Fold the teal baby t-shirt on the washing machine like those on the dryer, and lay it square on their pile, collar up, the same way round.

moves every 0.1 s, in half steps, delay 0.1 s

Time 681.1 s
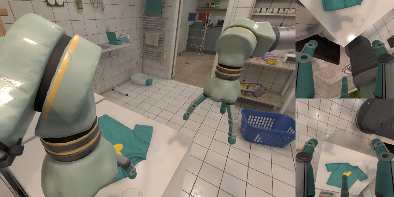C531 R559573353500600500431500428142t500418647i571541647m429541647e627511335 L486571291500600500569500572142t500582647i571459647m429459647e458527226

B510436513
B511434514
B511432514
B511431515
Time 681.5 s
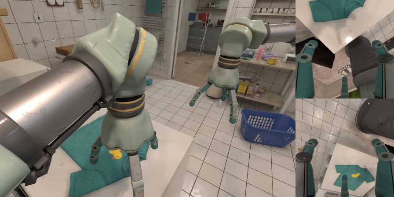C531 R570573375500600500434500425142t500418647i571541647m429541647e638511360 L499571311500600499566500575142t500582647i571459647m429459647e473527244

R500496498 L500498498 B511430515
B512430515
B512430514
B511431514
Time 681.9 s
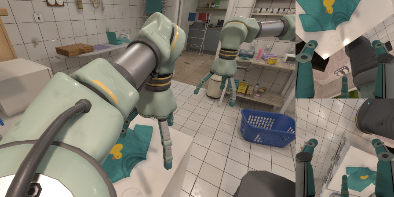C531 R579573397500600500437500423142t500418647i571541647m429541647e649511387 L511571330500600499563500577142t500582647i571459647m429459647e489527265

B511433514
B511435514
B510438513
B510441512
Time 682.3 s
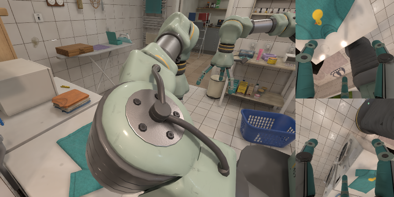C531 R588573420500600500440499420142t500418647i571541647m429541647e658511413 L522571350500600499560500580142t500582647i571459647m429459647e504527284

B509446512
B508450511
B507454510
B507459508
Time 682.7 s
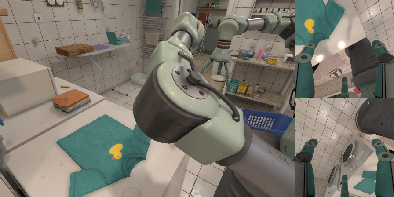C531 R594573440500600500443499418142t500418647i571541647m429541647e664510433 L531571368500600499557500582142t500582647i571459647m429459647e514527299

B506465507
B504471506
B503477505
B503484504
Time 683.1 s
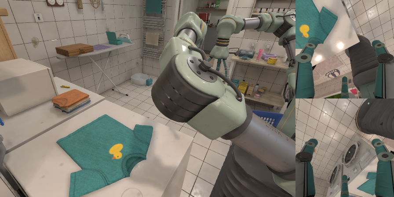C531 R597573450500600499444499417142t500418647i571541647m429541647e667510446 L535571377500600499556501583142t500582647i571459647m429459647e520527309

B502490502
hold
B500497504
B500494510
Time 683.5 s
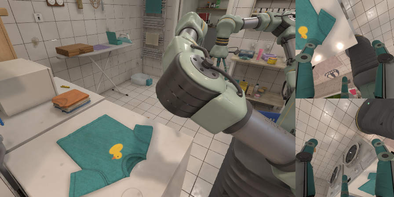C531 R597573451500600500445500417142t500418647i571541647m429541647e668510449 L536571378500600500555500583142t500582647i571459647m429459647e521527311

B500488518
B500484524
B500479531
B501474538
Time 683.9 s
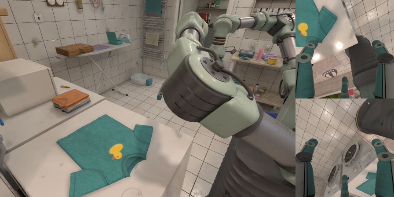C531 R592573454500600500451500413142t500418647i571541647m429541647e663511456 L537571376500600500548500587142t500582647i571459647m429459647e526527309

B501470544
B501467550
B502463556
B502459561
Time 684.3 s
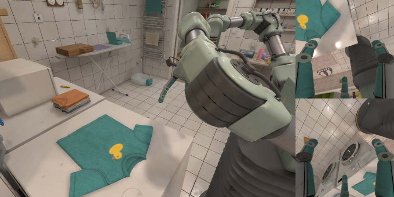C531 R582573458500600500463500407142t500418647i571541647m429541647e652511470 L538571373500600500537500593142t500582647i571459647m429459647e537527305

B502456566
B503453570
B503450574
B503448577
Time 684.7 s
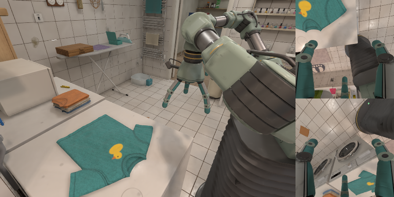C531 R564573462500600500486500401142t500418647i571541647m429541647e632511487 L540571369500600500514500599142t500582647i571459647m429459647e553527302

B504446581
B504444583
B504443585
B504442586
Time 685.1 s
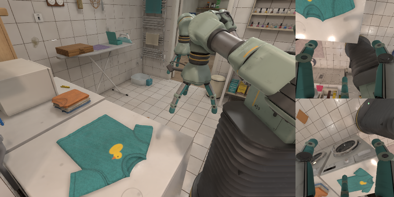C531 R544573461500600500510500401142t500418647i571541647m429541647e604511502 L544571365500600500490500599142t500582647i571459647m429459647e573527304

B505442587
B504442588
B504442587
B504442586
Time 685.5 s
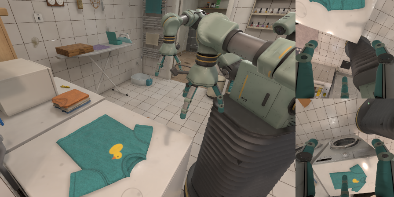C531 R527573456500600500532500405142t500418647i571541647m429541647e572511510 L548571362501600500468500595142t500582647i571459647m429459647e592527310

B504444584
B504445582
B504447580
B504449577
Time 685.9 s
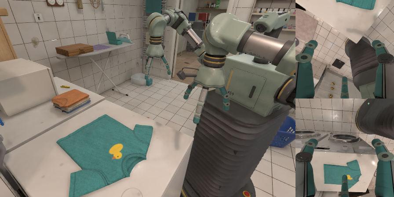C531 R510573446500600500554500416142t500418647i571541647m429541647e541511509 L553571361501600500446500584142t500582647i571459647m429459647e609527320

B503452573
B502454568
B502457563
B502461559
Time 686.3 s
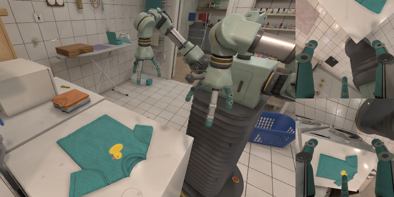C531 R498573435500600500570500429142t500418647i571541647m429541647e516511503 L557571360501600500430500571142t500582647i571459647m429459647e620527332

B502465553
B501468548
B501472541
B500477535
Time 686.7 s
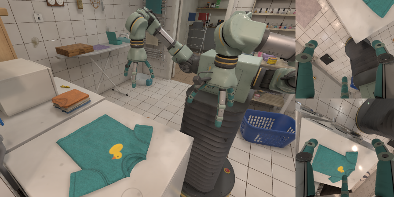C531 R491573426501600500580500439142t500418647i571541647m429541647e499510496 L561571360501600500420500560142t500582647i571459647m429459647e627527341

B500481528
B500485522
B500490515
B500495507
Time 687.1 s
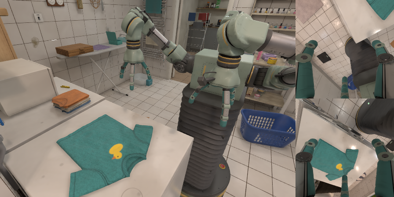C531 R488573421500600500584499445142t500418647i571541647m429541647e491510492 L562571361501600500416500555142t500582647i571459647m429459647e630527346

hold
hold
hold
hold
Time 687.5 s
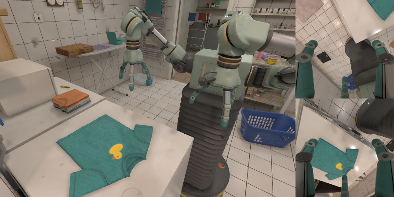C531 R488573421500600500584500445142t500418647i571541647m429541647e491511492 L562571360500600500416500555142t500582647i571459647m429459647e629527346

hold
B500499500
B501494500
B502484500
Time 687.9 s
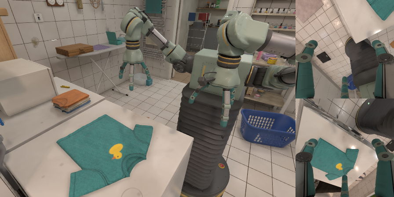C531 R488573421500600500584500445142t500418647i571541647m429541647e490511492 L562571361500600500416500555142t500582647i571459647m429459647e628527347

B503472499
B505461499
B506452498
B507446498
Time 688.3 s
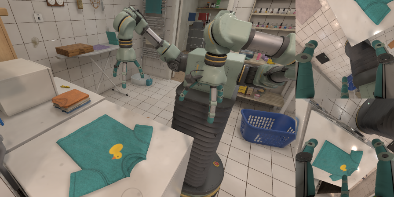C531 R474573428500600500584500445142t500418647i571541647m429541647e476511499 L548571367500600500416500555142t500582647i571459647m429459647e614527353

B507441498
B508438499
B508437499
B508438498
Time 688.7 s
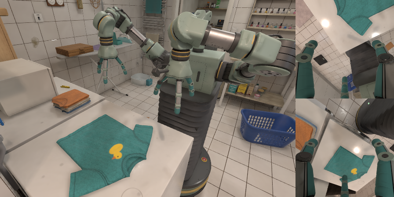C531 R447573442500600500583500445142t500418647i571541647m429541647e453511511 L521571381501600500417500555142t500582647i571459647m429459647e591527365

B507441498
B506446498
B506453499
B505462499
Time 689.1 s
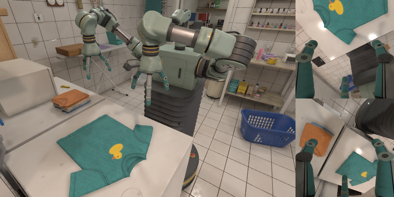C531 R429573452501600500583499444142t500418647i571541647m429541647e433511522 L502571391501600500417501556142t500582647i571459647m429459647e570527375

B504473499
B502484500
hold
hold
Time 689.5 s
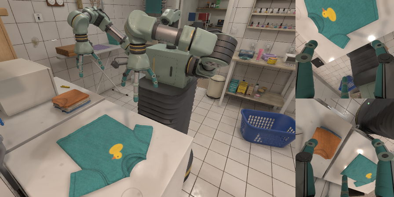C531 R422573455501600500583499444142t500418647i571541647m429541647e426510525 L495571394501600500417500556142t500582647i571459647m429459647e563527378

hold
hold
hold
hold
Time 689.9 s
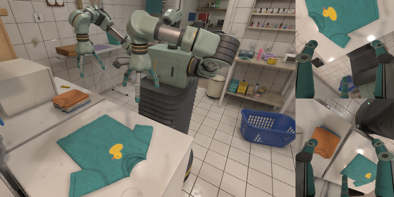C531 R422573455500600500583500444142t500418647i571541647m429541647e426511526 L496571394501600500417500556142t500582647i571459647m429459647e563527378

hold
hold
hold
hold
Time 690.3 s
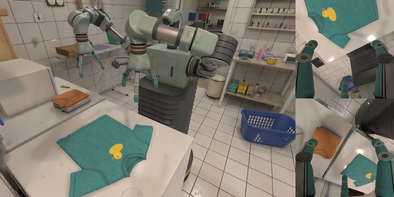C531 R422573455500600500583500444142t500418647i571541647m429541647e426511526 L496571394501600500417500556142t500582647i571459647m429459647e562527378

R500496504
R498496508
R494492516498502500500
R492488524496502502500
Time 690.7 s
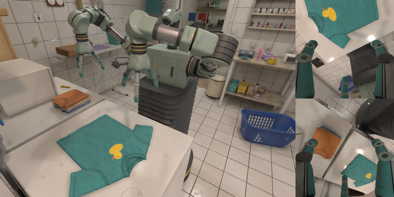C531 R421572456501600499583499444142t500418647i571541647m429541647e426511527 L495571394501600500417500556142t500582647i571459647m429459647e562527378

R488486532494504502500
R484484540492504502500
R482482546492504502500e504510554
R480482554490504500500e506512562
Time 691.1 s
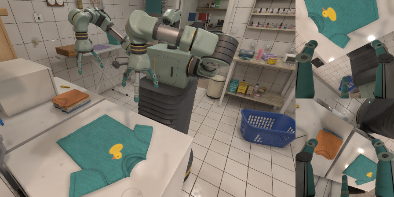C531 R419570462500600495582498442142t500418647i571541647m429541647e426513534 L495571394501600500417500556142t500582647i571459647m429459647e562527378

R480484560488504500500e508518568
R480488564488504500500e506528576
R482492566486504500500e504536578
R484496566484502498500e504544580
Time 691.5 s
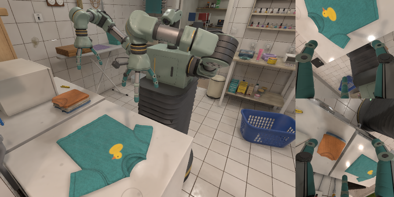C531 R415569471500599488580493441142t500418647i571541647m429541647e427516546 L496571394501600500417500556142t500582647i571459647m429459647e562527378

R488500566484500498500
R492508562482498496500
R496514558482494496500e496576574
R502520548480492494500e494582566
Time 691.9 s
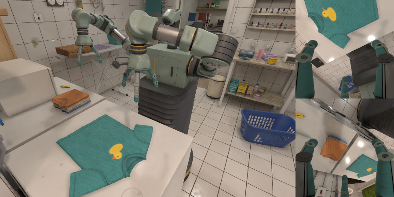C531 R413570480502598479581486442142t500418647i571541647m429541647e427526560 L496571394501600500417500556142t500582647i571459647m429459647e563527378

R508524538480488494500e492586558
R514528528478484494500e488592546
R518530516478480496500e482598534
R522530502478476496500e476602520
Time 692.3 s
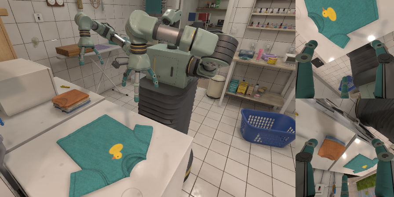C531 R414574485507595468584477451142t500418647i571541647m429541647e425541568 L496571394501600500417500556142t500582647i571459647m429459647e563527378

R528530490478472498500e472600504
R534526478478468500500e468594488
R538522468478464502500e464590474
R542516458480462504500e462584462
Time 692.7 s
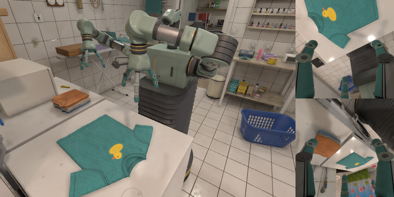C531 R419579481514590458591471470142t500418647i571541647m429541647e421556569 L495571394501600500417500556142t500582647i571459647m429459647e563527378

R546512452480460506500e458576450
R550506448482458510500e458568440 Le498502500
R552500444482458512500e458560432
R556492442484456516500e458544422 Le496502500
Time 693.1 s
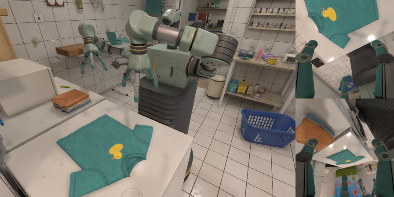C531 R426580473520586453596474493142t500418647i571541647m429541647e415567561 L495571394501600500417500556142t500582647i571459647m429459647e563527378

R558488440484456518500e458530416
R558484444486458520500e462518416
R556480448488460520500e466508418
R554478454490462522500e470498420
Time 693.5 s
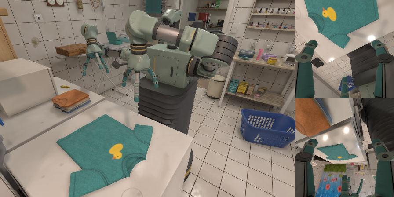C531 R435578464522585452597484517142t500418647i571541647m429541647e409571548 L496571393501600500417500556142t500582647i571459647m429459647e563527378

R550476458490466522500e474490424
R548476462492468522500e480482430 Le496502500
R546478466494470522500e484478434
R542480472494474522500e488474444
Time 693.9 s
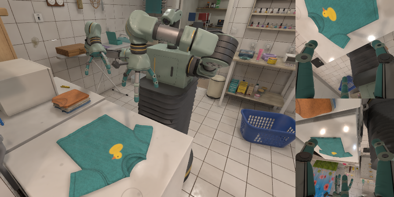C531 R442575458520585452594497534142t500418647i571541647m429541647e406568537 L496571394501600500417500556142t500582647i571459647m429459647e562527378

R538480476494476520500e490478450
R532482482496480518500e492480458
R526484486496484514500e496480464
R520488488498488512500e496484474
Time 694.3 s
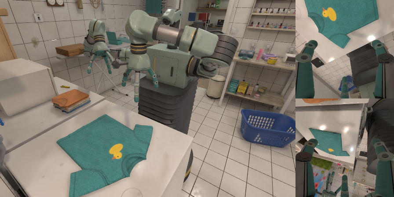C531 R446573455518586452590506543142t500418647i571541647m429541647e405565530 L496571394501600500417500556142t500582647i571459647m429459647e562527378

R516490492498492508500
hold
hold
R506496500
